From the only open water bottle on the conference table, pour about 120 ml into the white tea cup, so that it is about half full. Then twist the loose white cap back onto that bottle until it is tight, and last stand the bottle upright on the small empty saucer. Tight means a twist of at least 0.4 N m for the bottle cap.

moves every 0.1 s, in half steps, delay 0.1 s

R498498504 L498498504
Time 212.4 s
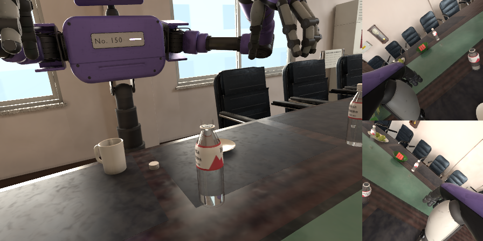C515 R424489358500600500539500408168t526482716i537682718m507683719r478684713l451681680e306471419 L576502442500600500460500592168t526519716i537318718m507317719r478316713l451319680e609489568

hold
Ri501500500m501500500r500482502l500496502
Ri503500500m502500500r501428488l503461511
Ri504500500m503500500r503398448l510407492
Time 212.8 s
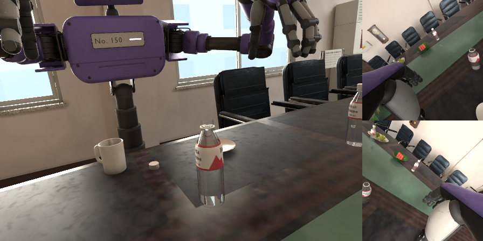C515 R424489358500600500539500408168t526482716i537682718m508683719r478670714l451676682e306472419 L576502442500600500460500592168t526519716i537318718m507317719r478316713l451319680e609489569

Rm503500500r504417408l513397443
Rr503465422l508438421 L499498502
Rr501495461l502485441
Rl500501479
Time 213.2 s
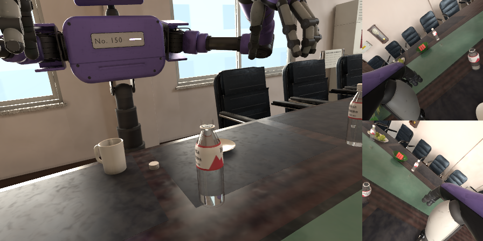C515 R424489358500600500539500408168t526481716i541682718m511683719r482570621l463566620e306471419 L576502442500600500460500592168t526519716i537318718m507317719r478316713l451319680e609489569

Rt500501500i501498501m500499500r501500497l501501492 Lt500499500i500501500m500501500r500501500l500501500
R505508509t500509502i501488501m500491500l501501495 L495502496498500504500t500491501i500509501m500509500r500509500l500506504
R512520521t500514502i500486501m500488500r500500499 L491510485497502512500t500487501i500514501m500512500r500512500l500508504
R524538535t500513501i500489500m500488500 L487524472495502520500t500485501i500513500m500512500r500512500
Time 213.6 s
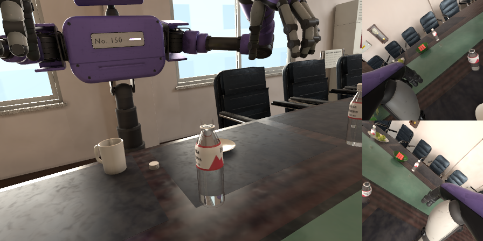C515 R425490359500600500539500408163t526486717i542673720m511677719r483570615l463568605e306472419 L575502440498600500461500592162t527512717i537325719m507323719r478322713l451324682e609490568

R535554545t500508500i500490499m500488500 L483534459492502527500t500487500i500512500m500512500r500512500
R540564552i500489500m500488500 L482538454489504533500t500487500i500512500m500512500r500512500l500501501
R542568557i500489500m500488500 L482540452487502534500t499487500i500512500m500512500r500512500l500501501
R541566559t500503498i500488500m500488500e532536497 L481540451485500533500t499487500i500512500m500512500r500512500l500504502
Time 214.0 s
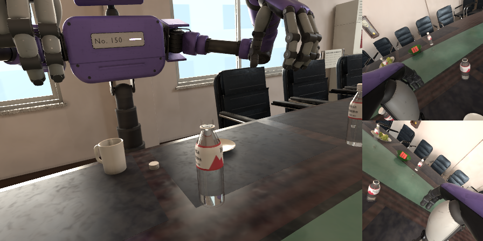C515 R433503369500600499539499408135t526498719i541658719m511661719r483570615l463568605e308479419 L570510431477597496465495594127t527494718i537342719m507339719r478338713l451327684e607497568

R541566559t500510500i500489500m500488500 L476542452485500533500t500489500i500511500m500512500r500512500l501509504
R542566557t500512500i500488500m500488500 L477544450487500534500t500497500i500505500m500505500r500505500l501509504
R544568558t500511500i500488500m500488500 L479544451487500534500t500498500i500503500m500505500r500505500l500508503
R542568557t500511500i500488500m500488500 L479544451484500535500t500499500m500501500l500512503
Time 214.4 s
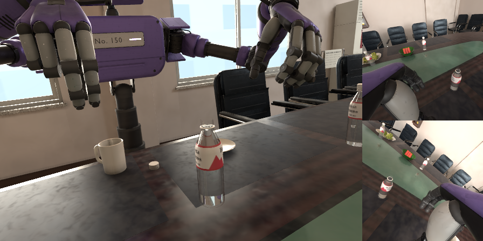C515 R442518381500600499539499408109t526509718i541643720m511645719r483570615l463568605e313486419 L563519419452587491469493595105t526483718i537354719m507351719r478350713l452337689e603508567

R541568559t500511500i500488500m500488500 L479546451485498533500t501492500i500505500m500502500r500503500l500512502
R539566558t500511500i500488500m500488500e540538503 L477546450487498534500t500498500i500502500
R541568559t500511500i500495500m500489500e542536504 L475546449489498534500t500492500i500504500m500504500
R542568557t500511500i500495500m500495500 L475548449489498534500t500503500i500498500m500502500
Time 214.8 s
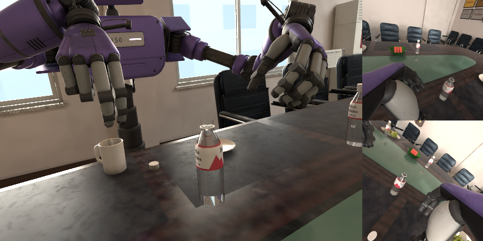C515 R451533393500600499539499408079t526522718i541627720m511629719r483570615l463568605e320494419 L557528407431571486475494597097t527479718i537357719m507353719r478354713l452351691e597521564

R543568559t500511500m500497500 L475550449488498532500
R542566557t500511500 L472550450489498533500t500505500i500497500
R542566557t500503500i500498500m500497500 L472548450489496533500
R538564555t500510498i499494499m500494498r500501496l501501496e541540512 L471548447489496533500
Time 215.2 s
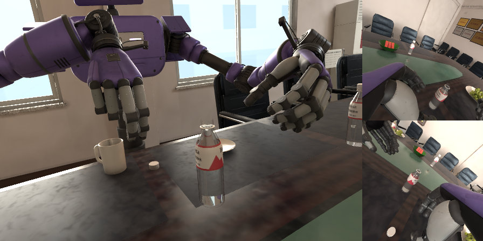C515 R461549406500600499539500408062t526536718i541624720m511625719r483570615l463568605e329503421 L551537395414549485479495598099t526481718i537355719m507355719r478354713l452351691e586534557

R537560552t500502500i500499500m500499500r500501500l501501500e539536511 L471550447491498533500
R531548543t500509499i500498499m500498499r500500498l501501498e533532511 L470548446491498533500
R519536531t500499501i501504501m500503501r500500502l500500502 L470550446492498532500
R510514518i500503500 L471544454494498528500
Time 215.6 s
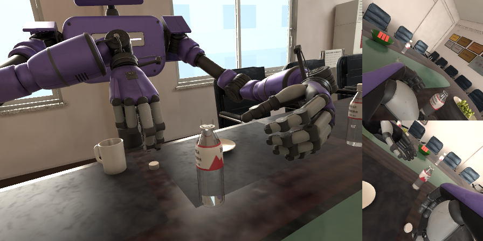C515 R468561416499600499539500408052t527543717i541620719m511621718r483571614l463569603e337510423 L545546383404524484483498599100t526481718i537355719m507355719r478354713l452351691e571542544

R503504508r500500502 L472534461494496523500
Ri500501500 L475530469496496518500
L479524475498498514500
L480516482499498511500
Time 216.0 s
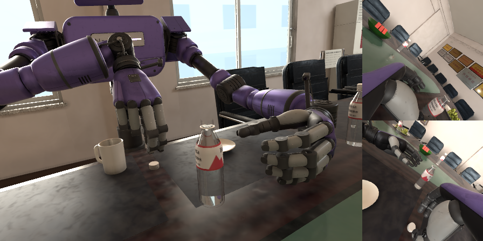C515 R469563417500600500539500408057t526540718i541624719m511623719r483571615l463569604e339512424 L540553374401503485485501599100t526481718i537355719m507355719r478354713l452351691e557541530

L483504494
hold
L498494508502498496500
hold
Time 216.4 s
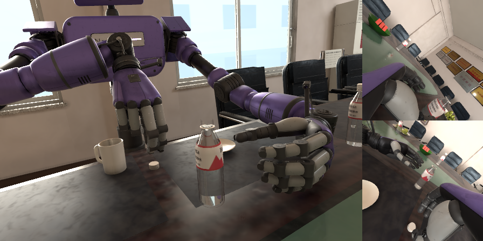C515 R469563417500600500539500408057t526540718i541624719m511623719r483571615l463569604e338512424 L538554371401499485485500599100t526481718i537355719m507355719r478354713l452351691e553537524

L495496506
hold
hold
R498496504 L498492508
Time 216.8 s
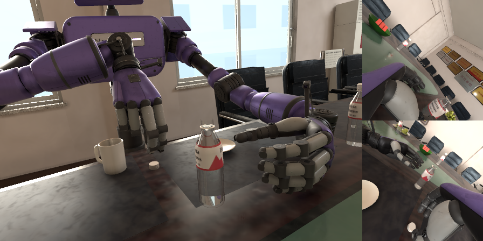C515 R469563417500600500539500408057t526540718i541624719m511623719r483571615l463569604e338512424 L538555371401500485485500599100t526481718i537355719m507355719r478354713l452351691e554537524

R498496504 L498492510
R500496504 L498492510
hold
hold
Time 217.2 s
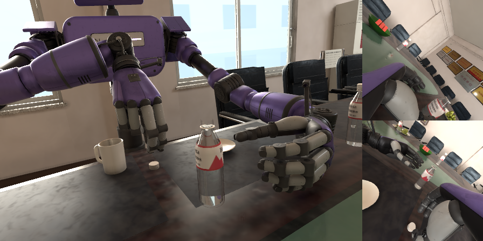C515 R469562417500600500539500408057t526540718i541624719m511623719r483571615l463569604e338512424 L538554371401500485485500599100t526481718i537355719m507355719r478354713l452351691e554538525

R499498502
R499504502t500502500 L490494507t500494500i500506500m500506500r500506500l500505500
R497522501t500506499i500498500m500498500r500500499l501500499 L471496502500498500500t500498500i500501500m500501500l500506500
R497542501t500501500i500499500m501500500r500500501l501500500 L451500497t500490500i500504500m500502500r500506500l500505500
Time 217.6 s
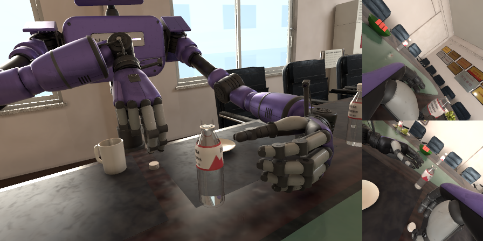C515 R469563417500600500539500408056t527541718i541624719m511623719r483571615l463569604e339512424 L537554371401500485485500599094t527478718i537358719m507358719r478357713l452354691e554538525

R498552499t500505499i500497499m500497499r500500499l501500498 L438502491t500496500i500505500m500505500r500504500l500503500
R499550497t500499500i500499500m501500500r500500501l500499500e491526509 L433500489t500496500i500505500m500505500r500505500l500504500
R497544501t500504500i500498500m500498500r500500498l500500499e491522509 L429500492t500497500i500505500m500505500r500504500l500504500e470498479
R497536501t500507499i500497500m500497500r500500495l501501496e494520508 L434500491500498500500t500496500m500501500e470498484
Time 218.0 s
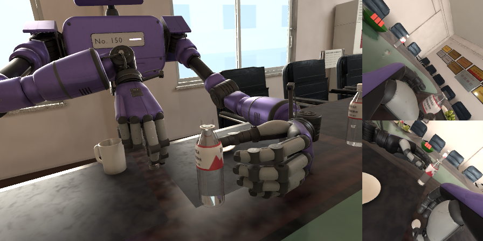C515 R469575417499600500539501408051t527545717i541622719m511622719r483570615l463568604e337517425 L523555368401500484484500599084t527473718i537363719m507362719r478363713l452360691e548545527

R499526502t500498500i500499500m500499500r500500499l501500499 L446500493t500485498i500508499m500504499e469494481
R499514502r500500503l500500502 L460498495t499500500i500501500m500501500
R499506502 L479500502m500502500
Rl500500502 Lt500507501
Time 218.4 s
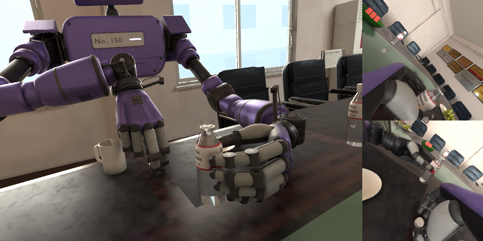C515 R469580417500600500539500408049t527545717i541620719m511620719r483570615l463568603e336520426 L512556366401500484484500599074t526466717i536368719m507365719r478365713l452361691e544550528

Rt500497501i500502501 L503498503500498500500
L503496503
Rt500497501
Rt500503500i500496500m500496500 Lt500495500i500505500m500505500r500505500l500504500
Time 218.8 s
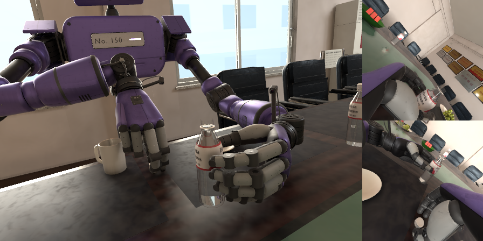C515 R469579416500600500539500408050t526544717i541620719m511620719r483570616l463568604e336520426 L512556366401500483483500599078t526470718i537366719m507366719r478365713l452361691e544550529

R498502504t500504500i500495500
R498500504i500494500m500496500 Lt500495500i500505500m500505500r500505500l500504500
Rt500504500i500494500m500496500 Lt500496500i500505500m500505500r500505500l500504500
Rt500504500i500494500m500496500 Lt500496500i500505500m500505500r500505500l500504500
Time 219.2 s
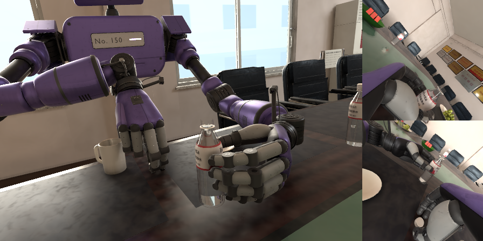C515 R469579417500600500539500408042t526547718i541615720m511616719r483570616l463568604e336520426 L512556366401500483483500599067t527465718i536372719m507371719r478370713l452366691e544550529

Rt500504500i500494499m500496500 Lt500496500i500505500m500505500r500505500l500504500
Rt500505500i500494500m500496501 Lt500496500i500505500m500505500r500505500l500504500
Rt500505500i500495500m500496500 Lt500501500i500505500m500505500r500505500l500504500
Rt500505500i500495500m500495500 Lt500498500i500501500m499500500r500506500l500506500
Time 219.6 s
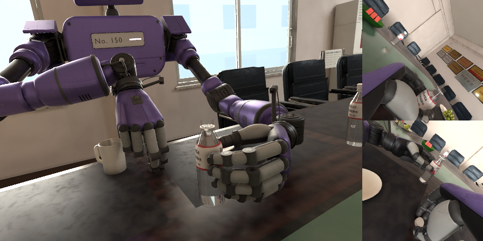C515 R469579417500600500539500408032t526550718i541607720m511611720r483570616l463568604e336520426 L512556366401500483483500599059t526462718i536378720m507377719r478377713l452371691e544550529

Rt500506500i500494500m500494500 Lt501486497i500505498m500502499l500507500
Rt500506500i500495500 Lt502474494i500510497m500504498r500503499
Rt500502500i500500499m500495500 Lt502469493i500514497m500507498r500504499
Rt500510497i499496498m499497498r500500498l501500499 Li500515497m500507498l500501500
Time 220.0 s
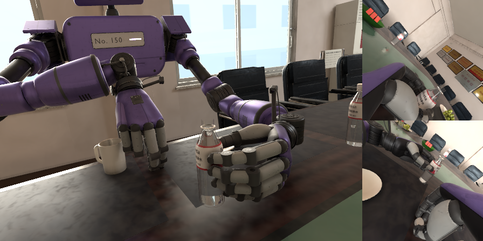C515 R469579417500600501539501408025t526553719i542602720m511605720r483570616l463568604e336520426 L512556366401500483483500599055t527459717i537379719m507378719r478379713l452378691e544550529

Rt501521494i498491497m499492496r500500495l501501496 Lt501472493m500508498l500501500
Rt503531490i498486496m499488494r500500495l501501495 Lt501472493i499516497l500502500
Rt503530490i497486495m500487494r500500495l501501496
Ri497486495m499486494r500500495l501501496
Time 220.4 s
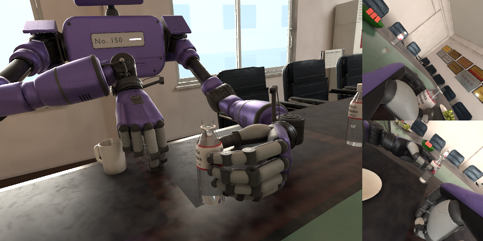C515 R469579417500600500539500408021t526556717i542601719m511605719r483570611l463569600e336520426 L512556366401500483483500599053t527458717i537379719m507379719r478379713l452380691e544550529

Rr499501495l501501496
Rr499501495l500501496
Rm500486494r500501495l500501496
Rr500501495l500501496
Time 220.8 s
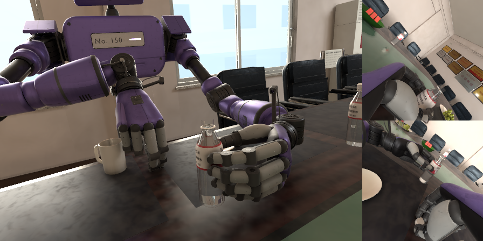C515 R469579417500600500539500408020t526556717i541601719m510605719r483571605l463571595e336520426 L512556366401500483483500599053t527458717i536379719m507379719r478379713l452380691e544550529

Rr500501495l500501496
hold
Rr499502498l500501498
hold
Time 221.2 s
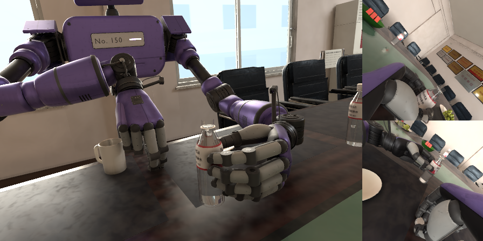C515 R469579417500600500539500408020t527556717i541601719m511605719r483572600l462572590e336520426 L512556366401500483483500599053t527458717i536379719m507379719r478379713l452380691e544550529

R499484502500494500500t502529491r499503499 L497484505
R499464502500486500500 L495464506
R496436498500476500500 L493438510
R489414495500466500500e460450482 L491416514
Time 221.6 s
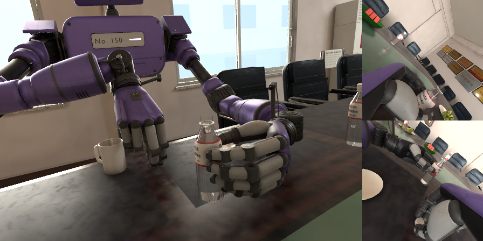C515 R469575417499600500546500411020t526556717i541601719m511605719r482574599l461573590e334518426 L511552367401500483483499599053t527458717i536379719m506379719r478379713l452380691e544551530

R469420472501460498500e428448484 L490406513
R445444448501458498500e398460493 L489398515
R426466431503458497500e382472503 L482400520497498501500
R422474426504460495500e385480511 L473406530497496501500
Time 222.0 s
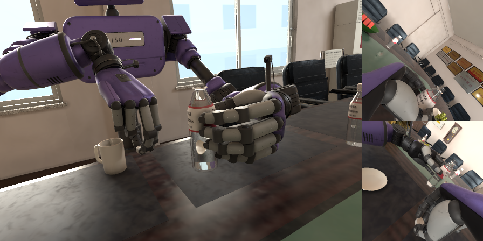C515 R461561408497600498572501430020t526556717i541601719m511605719r482575599l461573589e320507422 L509531369402501482482499598053t527458717i536379719m506379719r478379713l452380691e550552534

R426476431503464495500e403484515 L465432543497490501500
R434480439503470495500 L454464556497484503500
R438482443503472495500 L447490563498482504500e502550567
R438484443500472496500 L444498564497484505500e498546563
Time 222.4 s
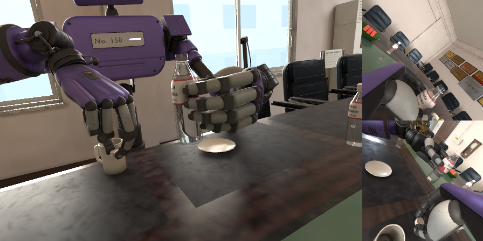C515 R446557394499600500589501454020t526556717i541601719m511605719r482575599l461573589e298501424 L500520379405503470470500595053t527458717i536379719m506379719r478379713l452380691e557557547

R437484440499474497500 L443496562496486505500e497536554
R443484447501476498500 L442500559498488504500e491532544
R454488457501480498500 L447500553499490502500
R460490462500484500500 L447504548498490499500
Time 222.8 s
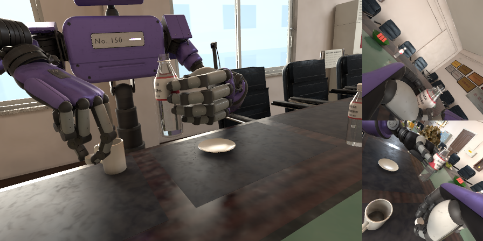C515 R434554382500600500597500475020t526556717i541601719m511605719r482575599l461573589e288498427 L489518391411500455455499589053t527458717i536379719m506379719r478379713l452380691e559567564

R462490467499484502500 L440506549495490496500
R471490476499488502500 L428500557496490500500
R480492482498492499500 L423498562497488503500e396554536
R487496490 L422510565495486496500e391548546
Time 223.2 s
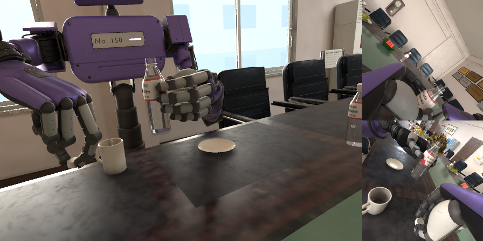C515 R427552375501600501599500487020t526556717i541601719m511605719r482575599l461573589e286497427 L479520402419502442442500582053t527458717i536379719m506379719r478379713l452380691e536583574

R495498497499500502500 L425528562495484487500e382544556
L437546550494486480500e433528555
L453560536496492472500e509508544
L462572524497496468500e551498532
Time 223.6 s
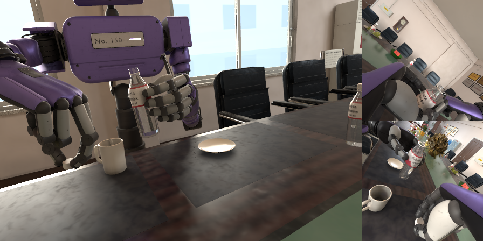C515 R426552374500600500599500488020t526556717i541601719m511605719r482575599l461573589e286497427 L467527414430511429430511571053t527458717i536379719m506379719r478379713l452380691e507594588

L467574524495498467500e538500533
L469568523497498468500e508504530
L473558521499496473500e494504523
R499496502 L480542515500498480500t502471493i500516496m501508498l500501500e494502513
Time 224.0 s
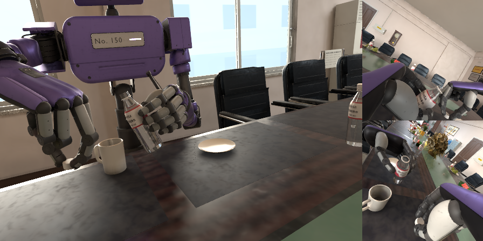C515 R426552374500600500599500488020t526556717i541601719m511605719r482575599l461573589e285497427 L462542418440526425431530566053t527458717i536379719m506379719r478379713l452380691e507596599

L484530510500500487500e498500504
L490516507502500492500e510498493
L496506505
hold
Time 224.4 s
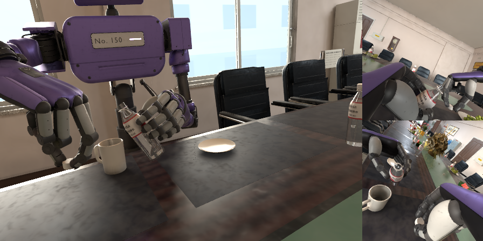C515 R426552374500600500599500488020t526556717i541601719m511605719r482575599l461573589e285497427 L460549420444531423432537564053t527458717i536380719m507379719r478379713l452381691e502596604

hold
hold
hold
L498498504
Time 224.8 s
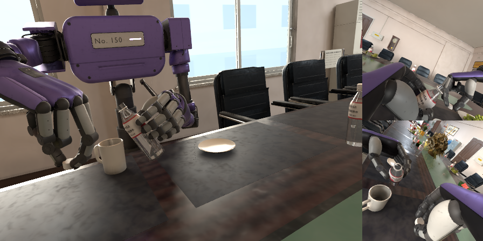C515 R426552374500600500599500488020t526556717i541601719m511605719r482575599l461573589e285497428 L460549420443531424433536565053t527458717i536380719m507379719r478379713l452381691e503596604

L499500502
hold
hold
L498496504
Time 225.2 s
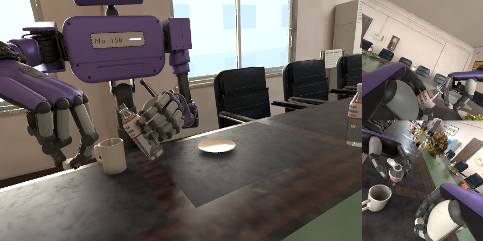C515 R426552374500600500599500488020t526556717i541601719m511605719r482575599l461573589e285497428 L460549420443532424433536565053t527458717i536380719m507379719r478379713l452381691e503596604

hold
hold
hold
hold
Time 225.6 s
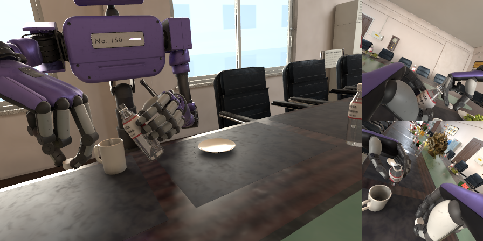C515 R426552374500600500599500488020t526556717i541601719m511605719r482575599l461573589e285497428 L459549420443532424433536565053t527458717i536380719m507379719r478379713l452381691e503596604

hold
hold
hold
Rt502528491m500485493r500501499
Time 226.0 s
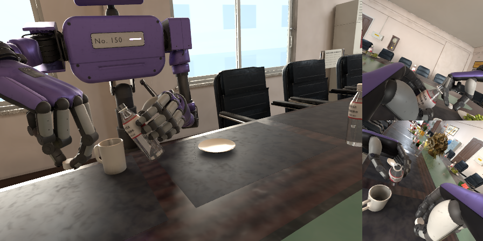C515 R426552374500600500599500488020t526556717i541601719m511605719r482575599l461573589e285497428 L459549420443532424433536565053t527458717i536380719m507379719r478379713l452381691e503596604

L498496504500500496500
L498496504500502487500
L496498505498502479500
L494500504501502474500
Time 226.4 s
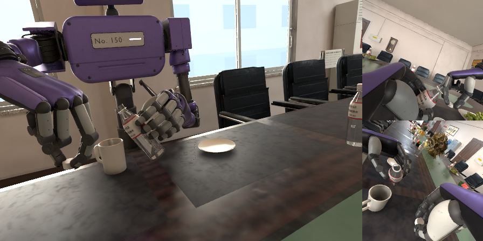C515 R426552374500600500599500488020t526556717i541601719m511605719r482575598l461573589e285497427 L459549420445535424436540565053t527458717i536380719m507379719r478379713l452381691e505596603

L493502506500502471500
L495504506499502469500
L497508505500502467500e552490469
L498510504502502468500e553488465
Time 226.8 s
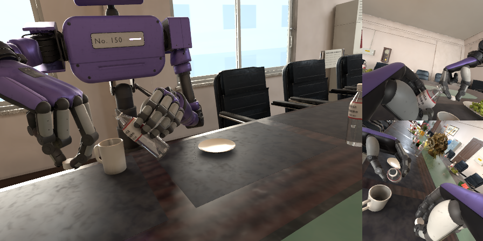C515 R426552374500600500599500488020t526556717i541601719m511605719r482575598l461573589e285497428 L459552421455547424446554565053t527458717i536380719m507379719r478380713l452381691e511595601

L502512501501502470500e550486468
L501512503500502471500e551486471
L503514503500502471500e547486473
L499514502501504474500e540488475
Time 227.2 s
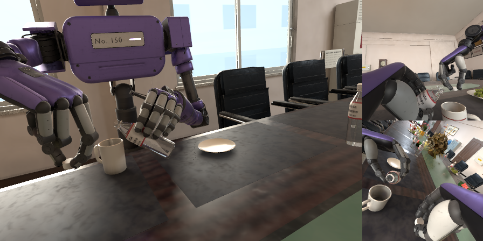C515 R426552374500600500599500488020t526556717i541601719m511605719r482575598l461573589e285497427 L460556421468557425460564566053t527459717i536380719m507380719r478380713l452381691e518593597

L499508502501504478500e536488475
L498502504500502480500e533488471
L498492504499502482500t501470493m500508498r500504499
L498490504500502485500
